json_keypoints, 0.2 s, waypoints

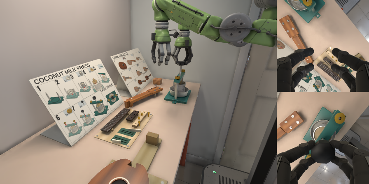R 466 -79 225, 0 0 -100, -82 -57 0, 28, tips 19 -22 146, 18 22 146, -18 23 146, -18 -21 146. L 535 133 269, 0 0 -100, -68 74 0, 36, tips 19 26 147, 18 -26 147, -18 -26 146, -18 26 146. Base. Camera 319 880 440, 38 -84 -40, -91 -41 -1
{"right": {"points": [465.6, -79.0, 344.9, 485.3, -65.2, 225.0, 445.8, -92.4, 224.9], "thumb": [18.7, -21.9, 146.0], "index": [18.4, 22.0, 146.0], "middle": [-18.4, 23.1, 146.0], "ring": [-18.4, -21.1, 145.9]}, "left": {"points": [535.6, 132.5, 389.5, 516.3, 153.4, 269.6, 554.1, 112.1, 269.4], "thumb": [18.8, 25.7, 147.0], "index": [18.4, -26.3, 146.9], "middle": [-18.4, -26.5, 146.1], "ring": [-18.4, 26.3, 146.0]}, "base": [0.0, 0.0, 0.000]}

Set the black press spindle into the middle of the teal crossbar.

{"right": {"points": [465.5, -78.5, 346.4, 481.9, -76.5, 226.4, 449.0, -80.2, 226.4], "thumb": [17.3, -3.6, 139.6], "index": [20.4, -6.9, 132.2], "middle": [-16.4, -3.9, 134.9], "ring": [-16.4, 5.9, 132.9]}, "left": {"points": [535.4, 132.7, 389.6, 515.9, 153.8, 269.7, 554.0, 112.2, 269.4], "thumb": [18.7, 25.9, 147.0], "index": [18.4, -26.2, 147.0], "middle": [-18.4, -26.8, 146.2], "ring": [-18.4, 26.6, 146.1]}, "base": [0.0, -0.1, 0.000]}
